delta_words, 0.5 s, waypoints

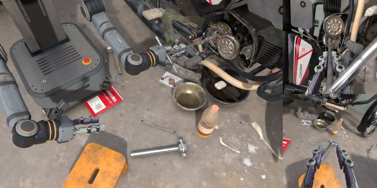R -169 710 363, 77 50 39, 58 -32 -75, 36. L 153 670 693, 84 16 52, -1 96 -27, 8. Camera 1109, -1 82 57, 100 2 0

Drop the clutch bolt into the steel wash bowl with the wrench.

R right 0 L right 14 up 2 away 12 tipaway 2 cw 3 close 8
